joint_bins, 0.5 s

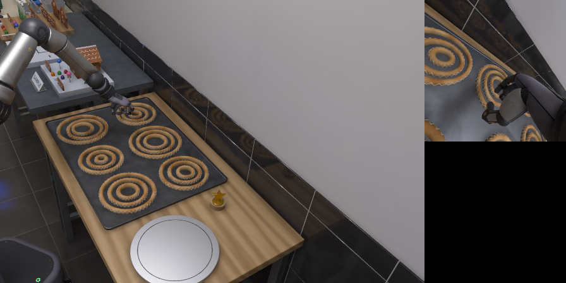R joints 130 -1 -18 98 -57 -18 107, 526 -336 104, 0 1 -100, 45 -89 -1, 14, tips 14 21 90, 14 58 92, 5 37 63, -9 34 55. Torso joints 773. Base. Camera -652 -1095 1022, 77 23 -60, 35 -93 9

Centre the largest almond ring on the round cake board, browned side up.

95 136 126 102 142 110 152 44 128 128 128 128 128 128 128 128 128 128 128 128 128 128 128 128
